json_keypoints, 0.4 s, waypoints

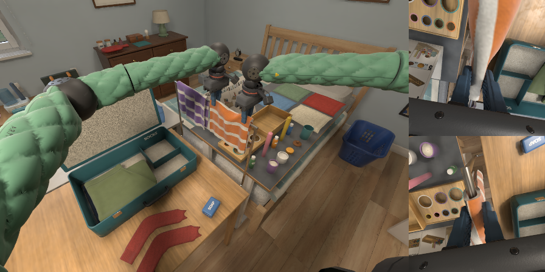R 692 -322 1185, 1 -1 -100, -50 87 -1, 17. L 845 -235 1183, 0 1 -100, -50 87 0, 17. Base. Head -12 42. Camera 167 -42 1631, 71 -14 -69, -21 -98 -1
{"right": {"points": [691.3, -321.8, 1305.5, 701.2, -338.6, 1185.6, 682.6, -306.1, 1185.3]}, "left": {"points": [844.1, -235.8, 1303.1, 835.3, -218.8, 1183.2, 853.8, -251.1, 1183.0]}, "base": [0.0, 0.0, 0.000], "head": [-0.209, 0.733]}

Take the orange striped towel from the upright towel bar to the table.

{"right": {"points": [691.8, -320.9, 1311.6, 700.1, -336.3, 1191.7, 682.9, -306.2, 1191.6]}, "left": {"points": [844.9, -234.6, 1309.4, 836.6, -219.8, 1189.4, 853.6, -249.5, 1189.4]}, "base": [0.0, 0.1, 0.000]}
